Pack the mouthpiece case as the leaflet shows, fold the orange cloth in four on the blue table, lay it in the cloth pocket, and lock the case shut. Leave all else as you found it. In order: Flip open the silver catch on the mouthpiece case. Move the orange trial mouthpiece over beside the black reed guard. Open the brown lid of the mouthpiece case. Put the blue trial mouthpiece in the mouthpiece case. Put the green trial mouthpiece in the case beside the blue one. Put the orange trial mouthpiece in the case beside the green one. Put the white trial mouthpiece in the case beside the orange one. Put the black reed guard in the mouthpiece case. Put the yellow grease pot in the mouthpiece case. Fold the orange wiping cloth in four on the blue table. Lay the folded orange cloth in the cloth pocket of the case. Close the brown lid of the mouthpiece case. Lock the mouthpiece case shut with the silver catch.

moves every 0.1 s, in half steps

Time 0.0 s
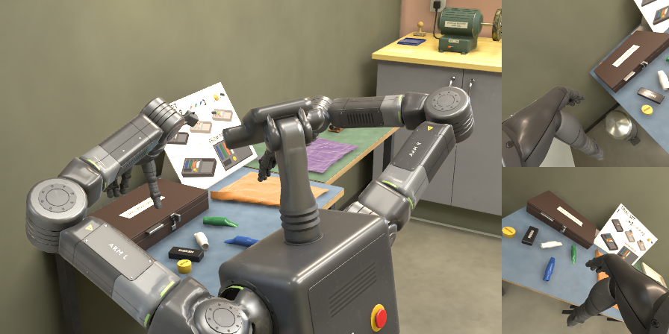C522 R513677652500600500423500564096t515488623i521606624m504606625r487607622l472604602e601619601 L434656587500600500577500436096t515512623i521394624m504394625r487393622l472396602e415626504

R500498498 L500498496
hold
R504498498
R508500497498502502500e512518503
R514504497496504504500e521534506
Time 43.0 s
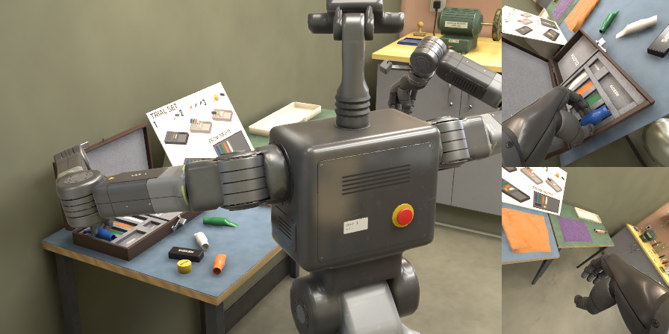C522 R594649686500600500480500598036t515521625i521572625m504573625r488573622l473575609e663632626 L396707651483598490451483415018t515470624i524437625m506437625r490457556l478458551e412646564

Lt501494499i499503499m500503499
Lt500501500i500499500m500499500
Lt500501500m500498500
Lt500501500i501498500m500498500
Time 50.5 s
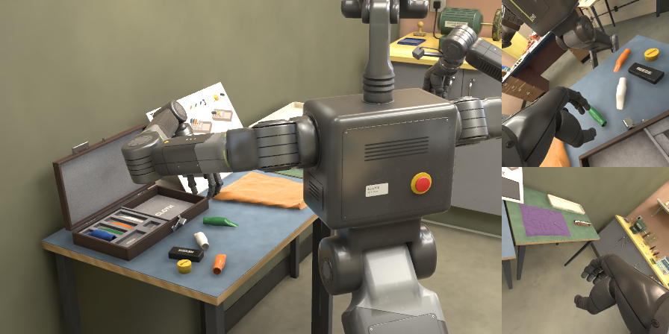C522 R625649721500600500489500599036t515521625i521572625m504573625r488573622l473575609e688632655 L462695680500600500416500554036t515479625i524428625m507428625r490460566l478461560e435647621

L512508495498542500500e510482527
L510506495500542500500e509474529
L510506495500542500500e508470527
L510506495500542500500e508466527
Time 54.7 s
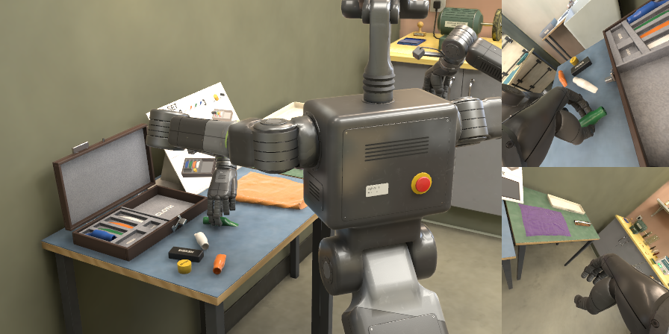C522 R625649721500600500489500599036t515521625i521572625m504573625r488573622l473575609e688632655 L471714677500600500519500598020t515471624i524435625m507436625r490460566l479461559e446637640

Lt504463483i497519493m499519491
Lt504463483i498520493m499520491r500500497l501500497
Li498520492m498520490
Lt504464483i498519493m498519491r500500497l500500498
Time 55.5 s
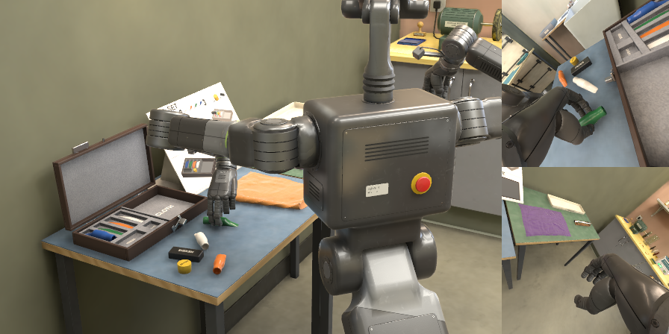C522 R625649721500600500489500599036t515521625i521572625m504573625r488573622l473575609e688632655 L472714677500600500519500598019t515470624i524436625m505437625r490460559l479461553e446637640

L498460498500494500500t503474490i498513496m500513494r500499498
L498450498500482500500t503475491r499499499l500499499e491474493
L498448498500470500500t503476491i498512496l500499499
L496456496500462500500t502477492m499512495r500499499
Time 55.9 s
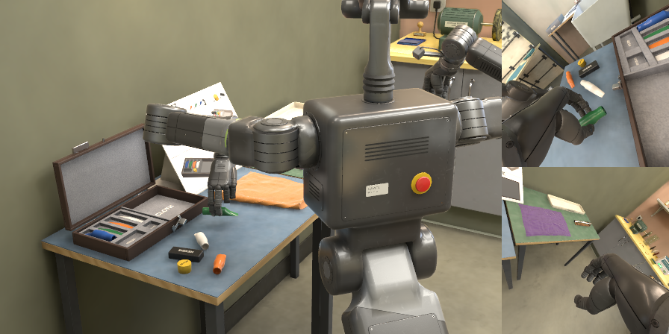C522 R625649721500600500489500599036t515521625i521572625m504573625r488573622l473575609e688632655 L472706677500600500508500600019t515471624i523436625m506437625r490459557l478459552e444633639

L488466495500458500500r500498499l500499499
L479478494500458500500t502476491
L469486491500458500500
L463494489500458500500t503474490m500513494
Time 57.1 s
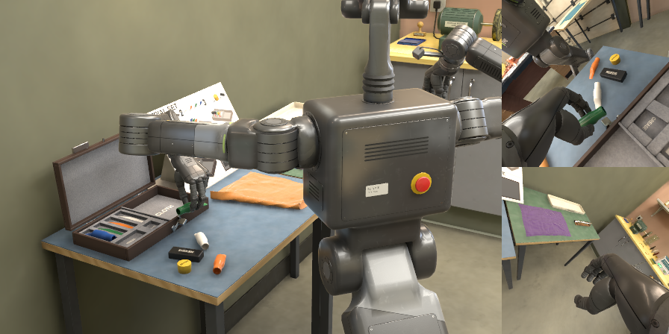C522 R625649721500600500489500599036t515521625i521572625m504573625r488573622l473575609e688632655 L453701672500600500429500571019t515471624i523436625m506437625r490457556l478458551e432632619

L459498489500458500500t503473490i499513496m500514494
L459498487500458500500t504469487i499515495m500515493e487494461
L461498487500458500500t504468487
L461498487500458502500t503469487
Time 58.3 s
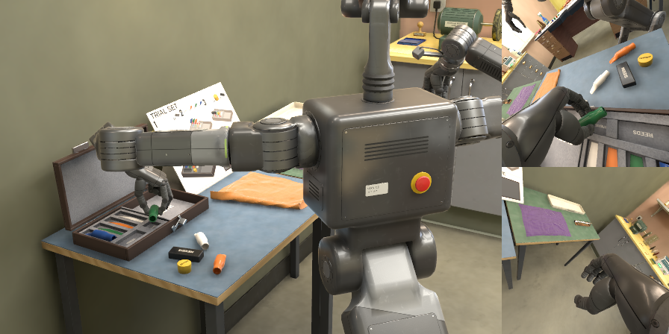C522 R625649721500600501489500599036t515521625i521572625m504573625r488573622l473575609e688631655 L429701665500600500400500491019t515471624i524436625m506437625r490457556l478458551e426633597

L461498489502458500500t503475491i498512496
L461498489502458500500
L461500489500458500500t503473490i499513495
L461498489500458500500
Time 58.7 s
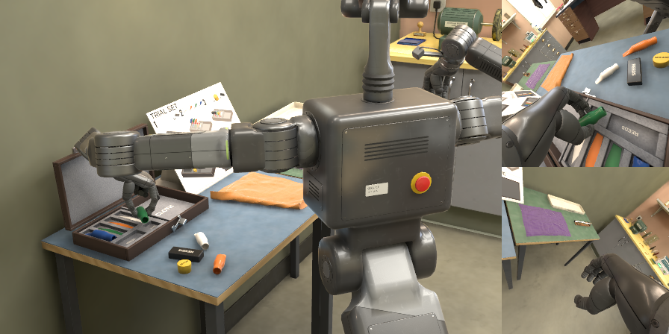C522 R625649720500600501489499599036t515521625i521572625m504573625r488573622l473575609e688631655 L421701663500600500407500463019t515471624i524436625m506437625r490457556l478458551e426632590

L461498489500458500500
L461498489500458500500
L463498489500458500500t503471489i498514496m499514494
L463498489500458502500
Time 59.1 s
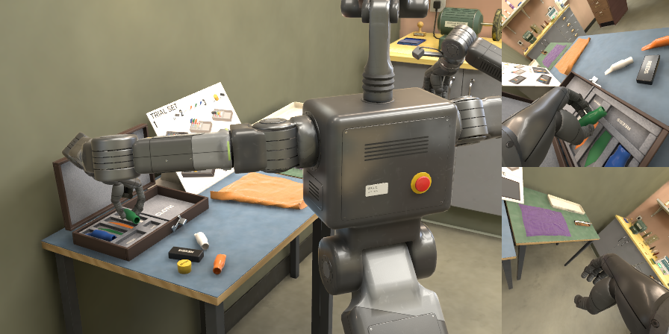C522 R625649720500600501489499599036t515521625i521572625m504573625r488573622l473575609e688631655 L413701661501600500422500438019t515471624i524436625m506437625r490457556l478458551e425632584

L463498489500458502500
L461498489500460500500
L463502491500464500500t503472490
L465510491500472500500
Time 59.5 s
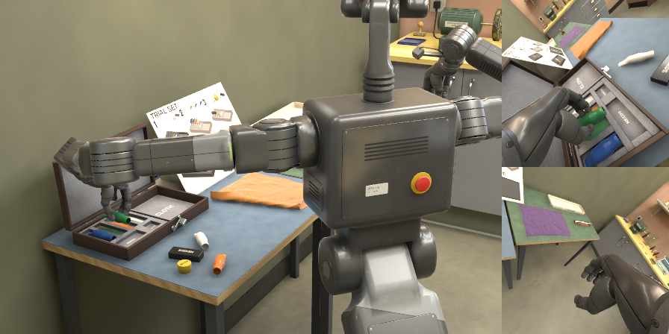C522 R625649720500600501489499599036t515521625i521572625m504573625r488573622l473575609e688631655 L406701659500600500442500419019t515471624i524436625m505437625r490457556l478458551e426631578

L475512494500484502500t503474490i498513495m500513494
hold
L498500500
hold
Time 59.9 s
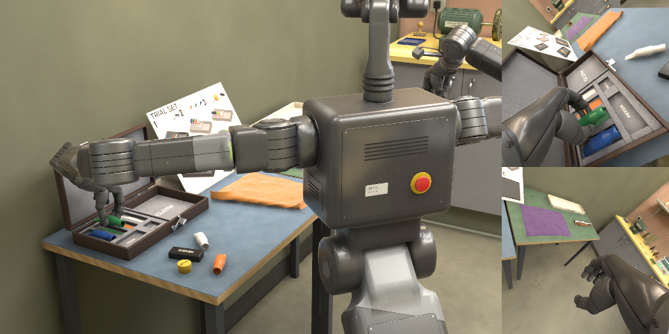C522 R625649720500600501489499599036t515521625i521572625m504573625r488573622l473575609e688631655 L402703658500600500448500415019t515471624i524436625m506437625r490457556l478458551e426632577

Lt503472489
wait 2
L502498502
L502498504t503472489i498514495m499514494
hold
L502498502
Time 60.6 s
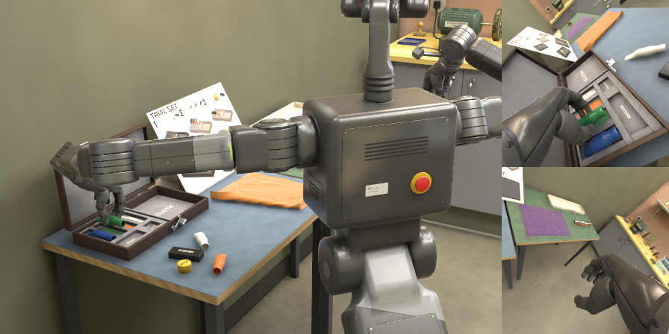C522 R625649720500600501489499599036t515521625i521572625m504573625r488573622l473575609e688631655 L403703658499600500447500415019t515471624i524436625m505437625r490457556l478458551e426632578

hold
hold
L500502502504500504500
L500508502507500509500
L502512502507500511500
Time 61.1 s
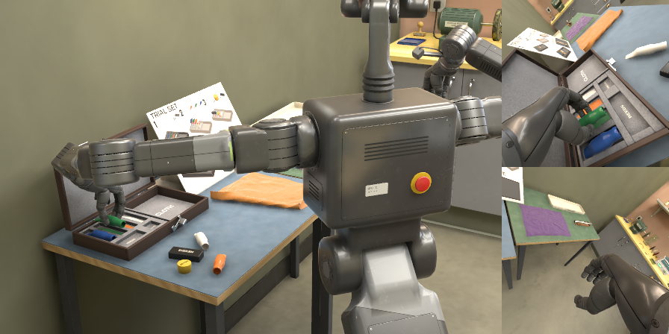C522 R625649720500600501489499599036t515521625i521572625m504573625r488573622l473575609e688631655 L403703659497600502447500415019t515471624i524436625m505437625r490457556l478458551e426632576

L502514500505500512500
L502516500
L502518500
L504512500502500500500
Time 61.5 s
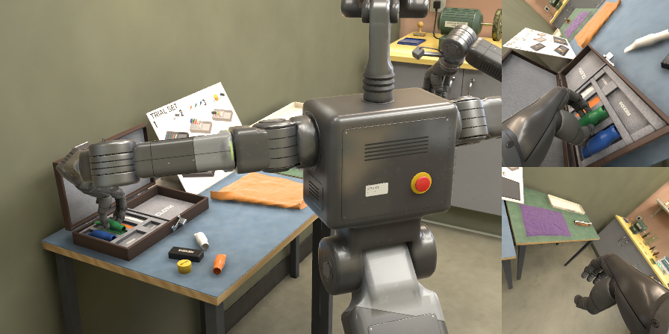C522 R625649720500600501489499599036t515521625i521572625m504573625r488573622l473575609e688631655 L403707659492600505447500415019t515471624i524436625m505437625r490457556l478458551e426632575

L506506498
hold
hold
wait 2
Lt503478493i498511497m500511496
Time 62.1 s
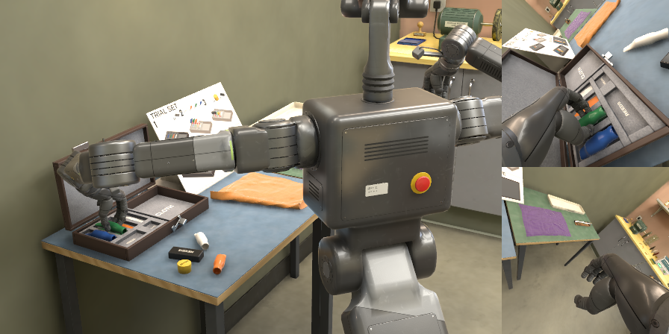C522 R625649720500600501489499599036t515521625i521572625m504573625r488573622l473575609e688631655 L403708658492600506447500415020t514471624i524436625m505437625r490457556l478458551e426632575

Lt501492498i499504499m500504499
Lt500501500i500499500m500499500
Lt500501500
Lt500501500i501498500m500498500
Lt500501500i500497500m500498500
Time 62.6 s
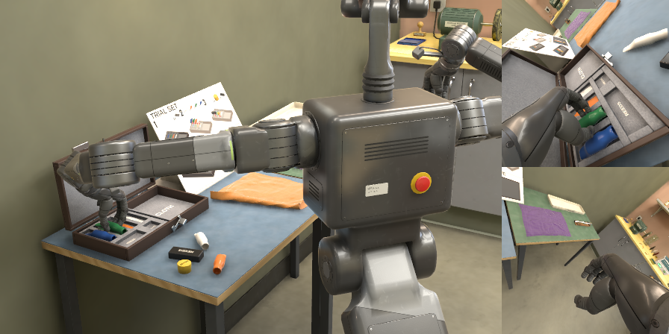C522 R625649720500600501489499599036t515521625i521572625m504573625r488573622l473575609e688631655 L403708658492600505447500415024t514474624i524435625m505435625r490457556l478458551e426632575

Lt500502500i500497500m500498500
Li500497500
L502496502t500502500i500496500m500498500
L502478500500502500500t501504500i500493500m500495500r500502504l500502504
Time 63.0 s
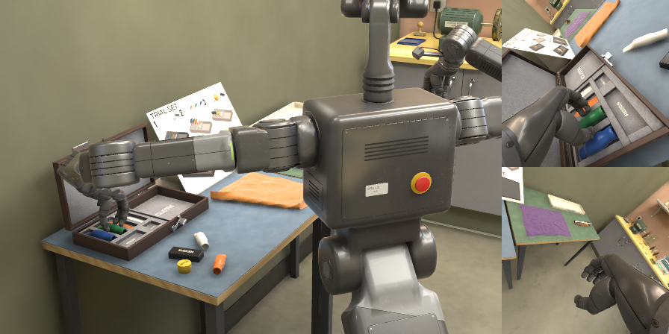C522 R625649720500600501489499599036t515521625i521572625m504573625r488573622l473575609e688631655 L403707658492600505447500415029t514475624i524431625m505432625r490457556l478458551e426632574

L510460497500506500500r500501503l500501503
L537458481498518500500i500498500m501496500r500502507l501502506
L569472464496530498500r500500504
L590486452496538498500r500500504l500500503
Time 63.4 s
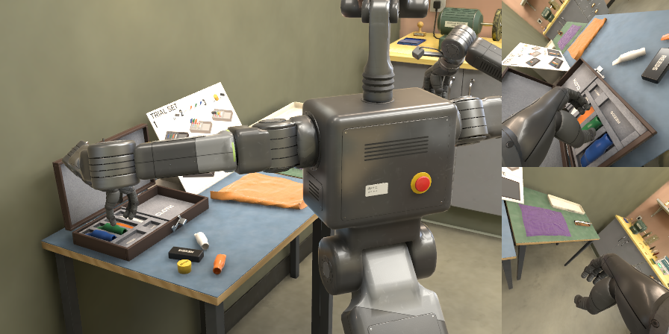C522 R625649720500600501489499599036t515521625i521572625m504573625r488573622l473575609e688631655 L412701654493600505436499423036t515479624i524427625m506428625r490459563l479461557e427630569

L600494447496542498500r500500502l500500502
L600498447496542496500r500500502
L600498447496542496500
L598498450496542496500r500500502l501500501
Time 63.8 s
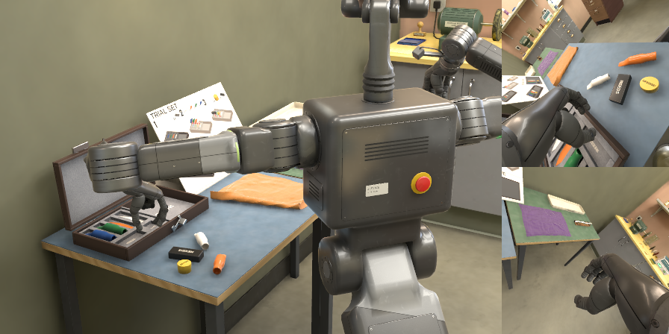C522 R625649720500600501489499599036t515521625i521572625m504573625r488573622l473575609e688631655 L432700643495600504417498444036t515479624i524427625m506428625r490459565l478461558e429628561

L598500450496542496500r500501501
L598500450496542496500r500501501
L600500449496542496500l500500501
L598498450496542496500
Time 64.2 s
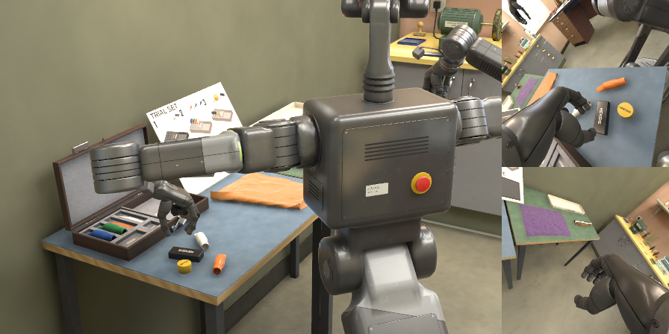C522 R625649720500600501489499599036t515521625i521572625m504573625r488573622l473575609e688631655 L451700633498600503404499471036t515479624i524427625m506428625r490460566l479461559e431626556

L596500450496540496500e503502490
L596500450496540496500e503504490
L594504452496538498500
L573514462498530498500
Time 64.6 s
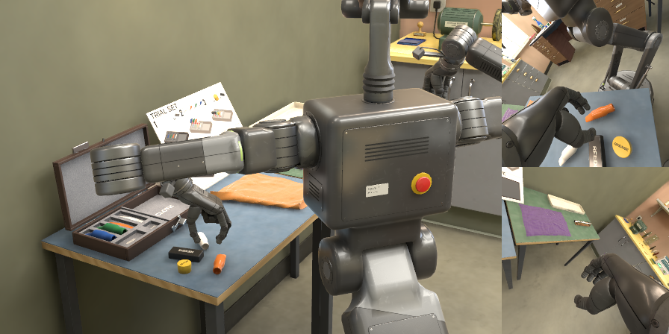C522 R625649720500600501489499599036t515521625i521572625m504573625r488573622l473575609e688632655 L470701622499600501400499497036t515479624i524427625m506428625r490460566l479461560e432627555

L550520476498520498500
L525516488
hold
hold
hold
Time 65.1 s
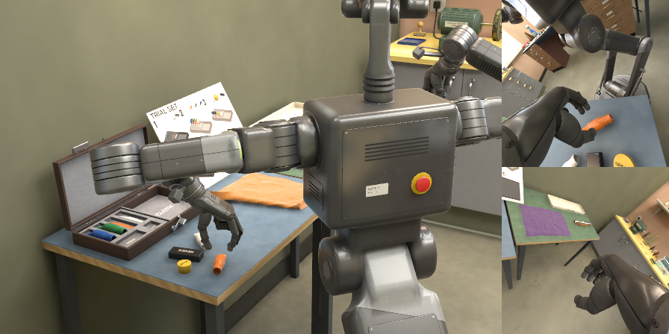C522 R625649720500600501489499599036t515521625i521572625m504573625r488573622l473575609e688632655 L475704620500600500400500503036t515479624i524427625m506428625r490460566l479461560e431627556

hold
hold
L498500504
L496500504
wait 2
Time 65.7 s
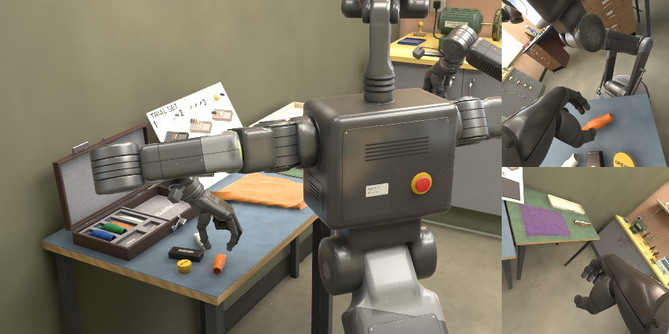C522 R625649720500600501489499599036t515521625i521572625m504573625r488573622l473575609e688632655 L474704620500600500400500503036t515479624i524427625m506428625r490460566l479461560e431627557

L500500500
hold
L500502500500504500500
L500508502500508500500
L498520502500512500500
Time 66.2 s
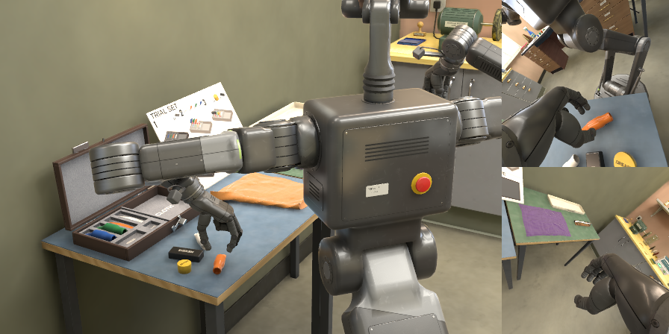C522 R625649720500600501489499599036t515521625i521572625m504573625r488573622l473575609e688632655 L474705620500600500400500506036t515479624i524427625m506428625r490460566l479461560e431627557

L498530502500512500500
L498534502500508500500
L498534502500504500500
L500530502
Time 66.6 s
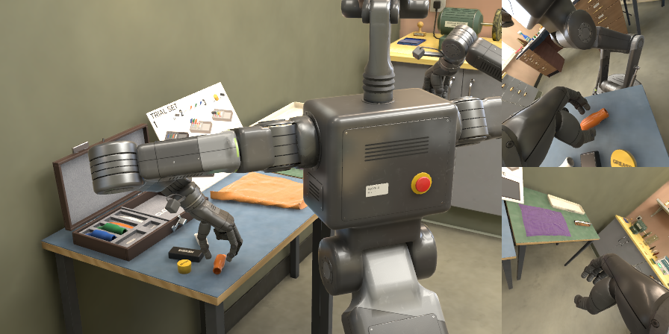C522 R625649720500600501489499599036t515521625i521572625m504573625r488573622l473575609e688632655 L474712620500600500401500511036t515479624i524427625m506428625r490460566l479461560e429629562

L500524500
L500514502
hold
hold
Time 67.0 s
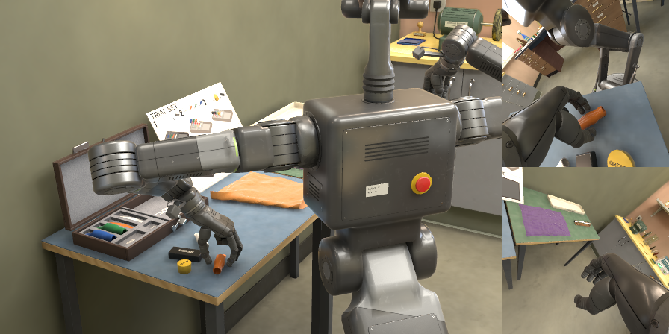C522 R625649720500600501489499599036t515521625i521572625m504573625r488573622l473575609e688632655 L474714620500600500401500511036t515479624i524427625m506428625r490460566l479461560e429630564

hold
Lt500494500i500504501m500506500
Lt500489500i500510501m500511500
Li500511500
Lt501490498i499505499m500505498r500500499l500500499
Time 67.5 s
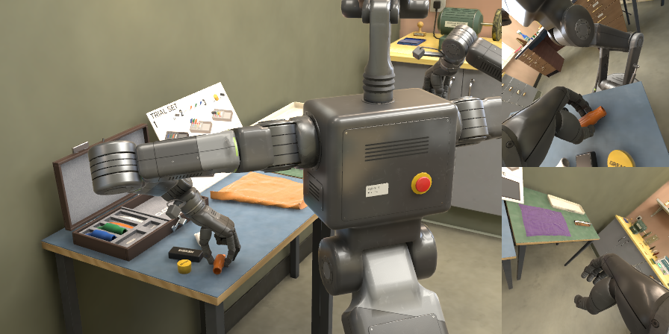C522 R625649720500600501489499599036t515521625i521572625m504573625r488573622l473575609e688632655 L474714620500600500401500511022t515472625i524435626m506436626r490460566l479461560e429630563

Lt503476491i498510496m499511494r500500497l500500497
Lt505463482i497516493m499516491l501500497
Lt504465483i498518493m499517491r500500497
Lt504464483i498519493m499519491r500500497l501499498
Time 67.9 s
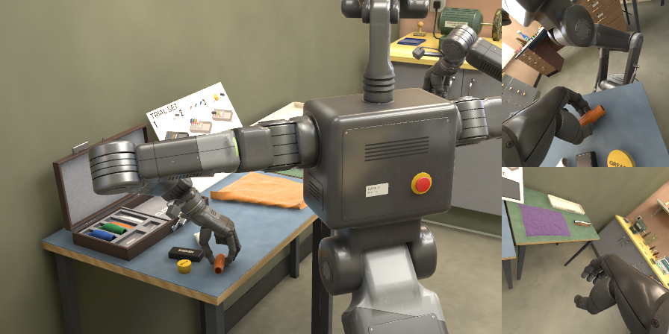C522 R625649720500600501489499599036t515521625i521572625m504573625r488573622l473575609e688632655 L474714620500600500401500511019t515469623i523434625m506435625r490460563l479461557e429630563

Ll501500498
Lr500500497l500500498
Lt504466484m499518492r500500497l500500498
L500498500t503468485i498517494m500517492l500500498
L500486500
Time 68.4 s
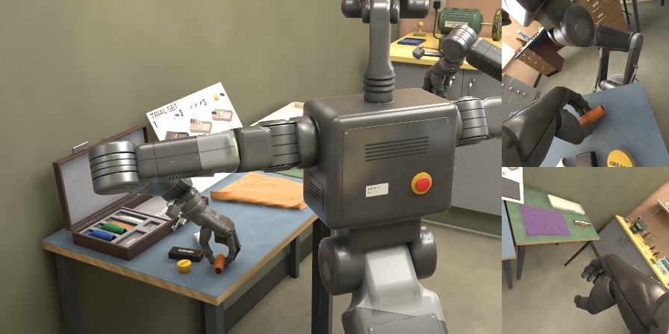C522 R625649720500600501489499599036t515521625i521572625m504573625r488573622l473575609e688632655 L474714620500600500401500511019t515469624i523434625m506436625r490460559l479460554e429630563

L498468502500498500500t503469486i498516494m500516493r500499498l500499498
L496442504500490500500
L491426507500480500500t502470487i498515495
L466440525500468500500r499499499l500499499
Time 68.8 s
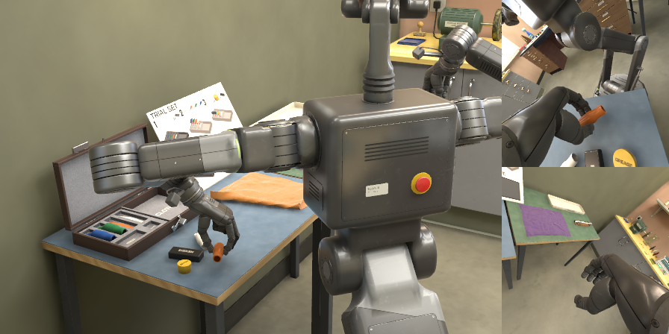C522 R625649720500600501489499599036t515521625i521572625m504573625r488573622l473575609e688632655 L474705621500600501400500505019t515469624i524435625m507435625r490459557l478459552e431627558

L438468545500462500500
L415490561498458500500
L409498566498458500500m498516493r500498499
L407500568500458500500
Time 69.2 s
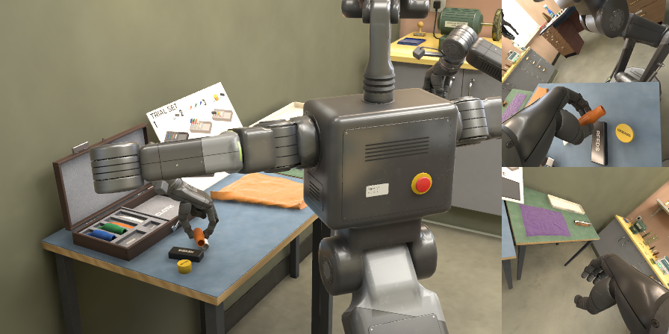C522 R625649720500600501489499599036t515521625i521572625m504573625r488573622l473575609e688632655 L459701631500600500403500478019t515469624i524435625m507435625r490458556l478458551e431627558

L409500566500458500500
L409498566502458500500
L409498564500458502500
L409500566500458502500
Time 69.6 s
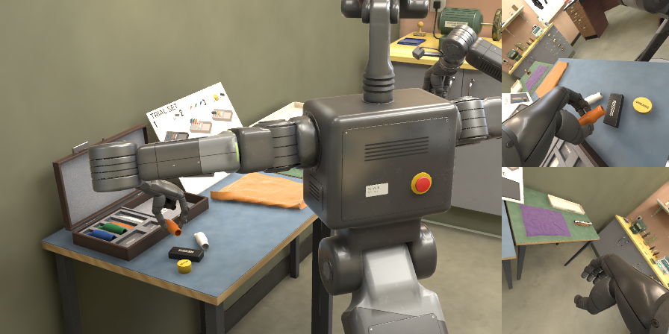C522 R625649720500600501489499599036t515521625i521572625m504573625r488573622l473575609e688632655 L441701644501600500413501451019t515469624i524434625m506435625r490457556l478458551e429629563

L409500566500460502500
L411500566500460502500
L409498566500458502500
L411498564500458502500e490506549
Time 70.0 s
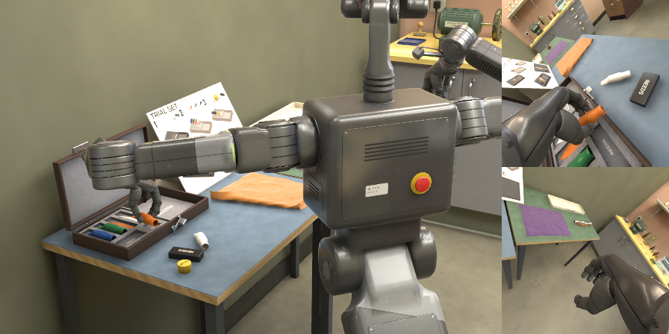C522 R625649720500600501489499599036t515521625i521572625m504573625r488573622l473575609e688632655 L423701657500600500430500428019t515469624i524434625m506435625r490457556l478458551e427631572

L415500561502460502500e492502551
L432506550502472502500e496504547
L453512534500482502500
L475510518
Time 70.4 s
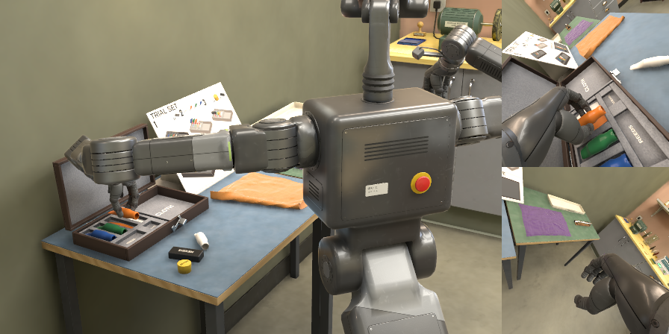C522 R625649720500600501489500599036t515521625i521572625m504573625r488573622l473575609e688631655 L409702667500600500446500416019t515469624i524434625m506435625r490457556l478458551e426632582

hold
hold
hold
hold
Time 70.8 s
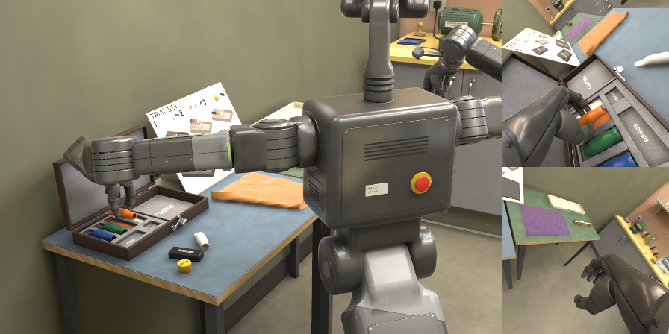C522 R625649720500600501489499599036t515521625i521572625m504573625r488573622l473575609e688631655 L408703668500600500447500415019t515469624i524434625m506435625r490457556l478458551e426633583

hold
L502498500
hold
L502498498
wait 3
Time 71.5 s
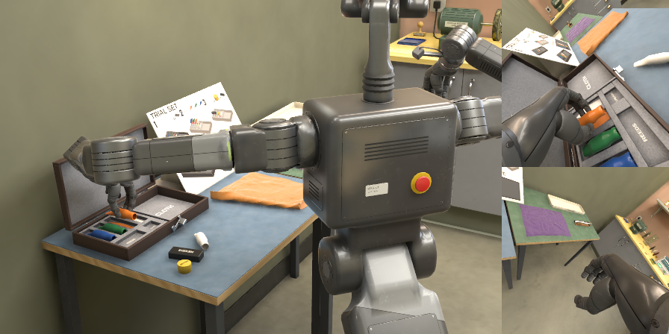C522 R625649720500600501489499599036t515521625i521572625m504573625r488573622l473575609e688631655 L408703667500600500447500415019t515469624i524434625m506435625r490457556l478458551e426633583

L500504502504500504500
L500508502507500509500
L500512502507502511500
L500514500505502512500
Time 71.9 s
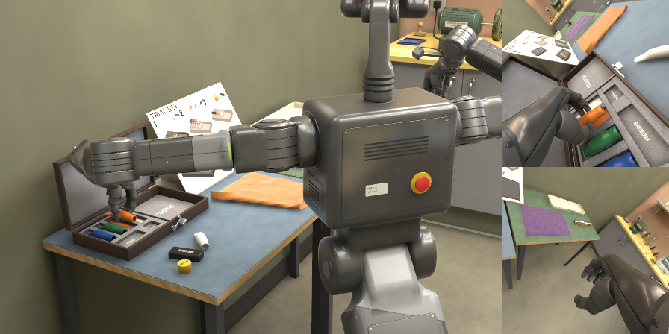C522 R625649720500600501489499599036t515521625i521572625m504573625r488573622l473575609e688631655 L408704668494600504447500415019t515469624i524434625m506435625r490457556l478458551e426633581

L500516500
L500518500502500504500
L504512500
L506506498
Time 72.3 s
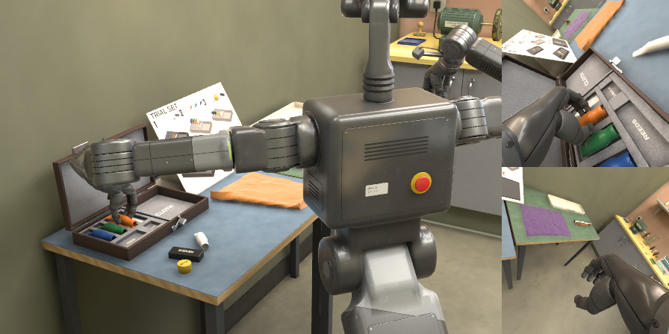C522 R625649720500600501489499599036t515521625i521572625m504573625r488573622l473575609e688631655 L408708668491599505447500415019t515469624i524434625m506435625r490457556l478458551e426633581

L506500498
hold
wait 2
Lt501484495i499508498m500509497
Lt501500500i500500501m500501500
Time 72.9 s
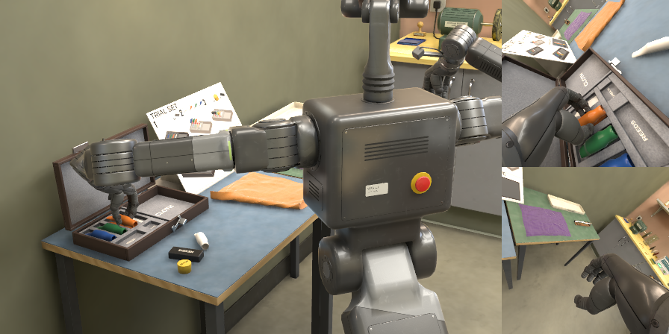C522 R625649720500600501489499599036t515521625i521572625m504573625r488573622l473575609e688631655 L409708667491599505447500415019t514469624i524434625m506435625r490457556l478458551e426633580

Lt500501500i500499500m500499500
Lt500501500i500498500m500498500
Lt500500499i500497500m500497500
Lt500501500i500497500
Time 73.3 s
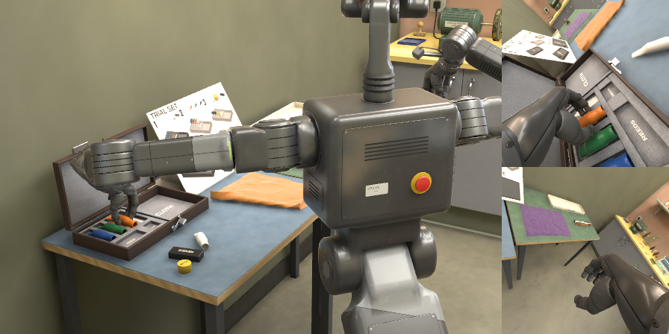C522 R625649720500600501489499599036t515521625i521572625m504573625r488573622l473575609e688631655 L409708667492599505447500415024t514472624i523434625m506433625r490457556l478458551e426633580

L502490500t500506500i500492500m500495500r500501501l500501501
L502470500500502500500t500507500i500491500r500501502l500500503
L520458496500510498500t501505500i500494500r500502506l500501503
L553464485498522498500i500500501r500501504l501502506
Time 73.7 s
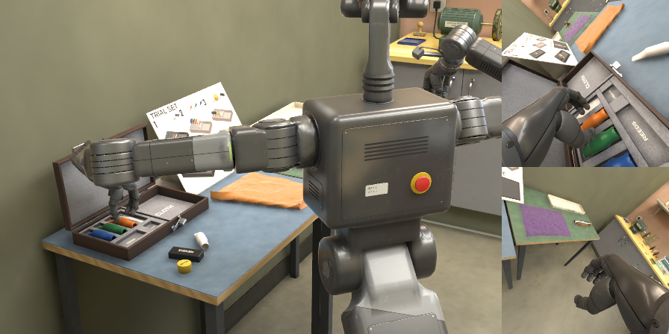C522 R625649720500600501489499599036t515521625i521572625m504573625r488573622l473575609e688631655 L410703667492600505444500417037t514478624i523425625m506428625r490458558l478459553e426632579

L582478475496532498500i500503500r500501506
L598488470496538496500r500501505l500500503
L602496469496540496500l500500502
L602498469496540494500r500500502
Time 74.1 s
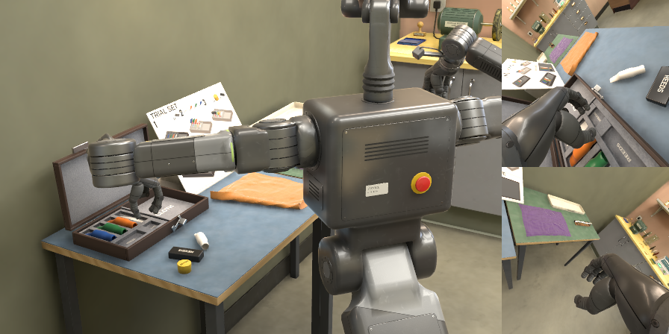C522 R625649720500600501489499599036t515521625i521572625m504573625r488573622l473575609e688631655 L428701661495600505426499432036t515479624i523428625m506428625r490460565l478460558e426631574

L600500469494540497500r500500501
L600498469496540496500l501500501
L602500471496540496500
L602502469496538494500
